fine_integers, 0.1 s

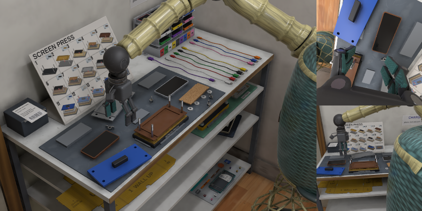R 723 231 123, -1 -1 -100, 98 -21 0, 79. Base. Camera 80 1346 1107, 33 -74 -59, -91 -40 0
72301,23054,12295,24403,19779,-130,7886,0,0,0

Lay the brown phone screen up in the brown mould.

75365,26797,10272,24300,19872,0,7886,4,0,5
